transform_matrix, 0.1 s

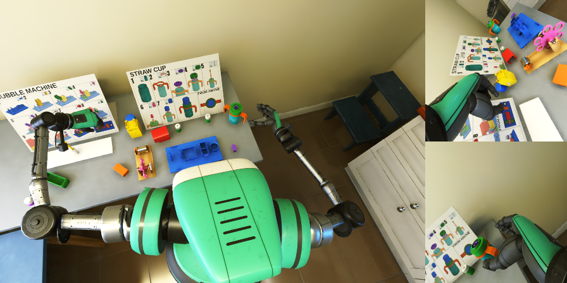R 594 -139 924, 32 92 -24, 94 -33 -1, 81, tips 15 -1 124, 21 95 125, 4 95 125, -13 95 122, -27 93 108. L 427 548 978, 23 15 -96, -51 86 1, 9, tips 15 -30 125, 15 -64 125, 7 -44 75, -10 -41 66, -22 -39 60. Base. Camera -17 16 1849, 44 3 -90, 8 -100 0
right matrix: 0.089 0.943 0.320 0.594 0.226 -0.332 0.916 -0.139 0.970 -0.009 -0.243 0.924; gripper: 0.081; thumb: 0.015 -0.001 0.124; index: 0.021 0.095 0.125; middle: 0.004 0.095 0.125; ring: -0.013 0.095 0.122; little: -0.027 0.093 0.108
left matrix: -0.825 -0.514 0.234 0.427 -0.491 0.858 0.154 0.548 -0.280 0.012 -0.960 0.978; gripper: 0.009; thumb: 0.015 -0.030 0.125; index: 0.015 -0.064 0.125; middle: 0.007 -0.044 0.075; ring: -0.010 -0.041 0.066; little: -0.022 -0.039 0.060
base: 0.000 0.000 0.000

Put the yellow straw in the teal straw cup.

right matrix: 0.090 0.943 0.320 0.594 0.226 -0.332 0.916 -0.139 0.970 -0.010 -0.243 0.923; gripper: 0.082; ring: -0.013 0.096 0.122; little: -0.028 0.096 0.107
left matrix: -0.816 -0.522 0.247 0.408 -0.495 0.853 0.167 0.604 -0.298 0.015 -0.954 0.976; thumb: 0.015 -0.029 0.125; index: 0.016 -0.064 0.126; middle: 0.006 -0.044 0.075
